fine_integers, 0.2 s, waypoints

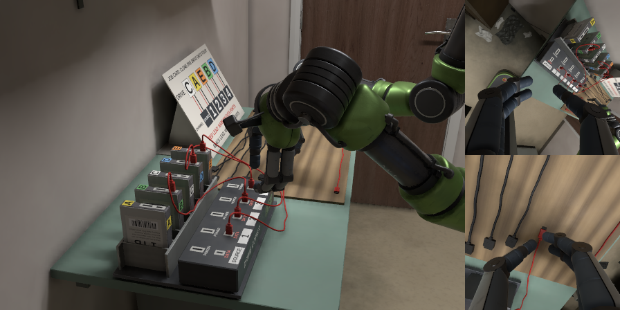R 527 -387 75, -2 -6 -100, -87 -50 4, 13, tips 0 -18 145, 12 8 147, -12 16 146. L 466 223 323, 27 -27 -92, 52 -77 38, 32, tips 0 25 146, 12 -24 146, -12 -24 146. Base. Camera 317 923 690, 24 -87 -43, -96 -26 -2
52686,-38738,7454,26677,-15439,238,1266,0,-1754,14542,1151,834,14682,-1152,1611,14622,46647,22281,32300,26547,8407,2588,3172,0,2521,14574,1151,-2361,14628,-1151,-2362,14642,0,0,0

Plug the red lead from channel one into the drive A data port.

52682,-38815,5627,26740,-15327,228,1258,0,-1727,14521,1152,821,14685,-1152,1598,14627,46652,22281,32301,26538,8425,2582,3181,0,2505,14587,1151,-2397,14637,-1151,-2388,14612,0,-6,-1
